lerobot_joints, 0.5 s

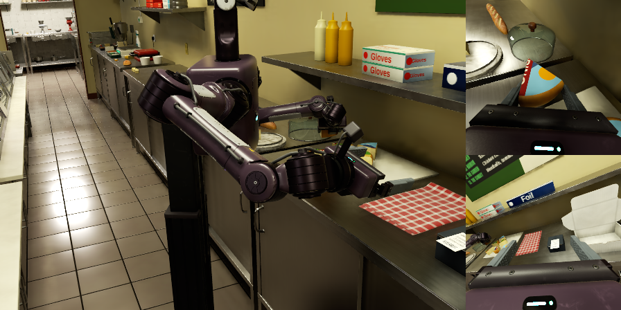R joints 44 117 -77 88 46 63 -50, 423 -533 354, 72 67 -18, 62 -74 -27, 110. L joints -8 46 10 108 -37 -107 -56, 399 565 111, -4 84 -55, 100 5 1, 75. Torso joints 807. Base. Camera 256 -1414 688, -13 94 -33, 99 13 -5
{"right_j1.pos": 43.9, "right_j2.pos": 116.7, "right_j3.pos": -76.7, "right_j4.pos": 88.0, "right_j5.pos": 45.9, "right_j6.pos": 63.1, "right_j7.pos": -50.2, "right_grip.pos": 100, "left_j1.pos": -8.0, "left_j2.pos": 46.0, "left_j3.pos": 10.4, "left_j4.pos": 108.0, "left_j5.pos": -37.0, "left_j6.pos": -107.0, "left_j7.pos": -56.4, "left_grip.pos": 68, "t1.pos": 807.3, "forward.pos": 0.0, "left.pos": 0.0, "turn_left.pos": 0.0}

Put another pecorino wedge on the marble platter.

{"right_j1.pos": 43.8, "right_j2.pos": 116.6, "right_j3.pos": -76.6, "right_j4.pos": 88.0, "right_j5.pos": 45.8, "right_j6.pos": 63.0, "right_j7.pos": -50.2, "right_grip.pos": 100, "left_j1.pos": -27.6, "left_j2.pos": 40.8, "left_j3.pos": 31.7, "left_j4.pos": 113.1, "left_j5.pos": -37.0, "left_j6.pos": -105.7, "left_j7.pos": -55.9, "left_grip.pos": 61, "t1.pos": 807.3, "forward.pos": 0.0, "left.pos": 0.0, "turn_left.pos": 0.0}
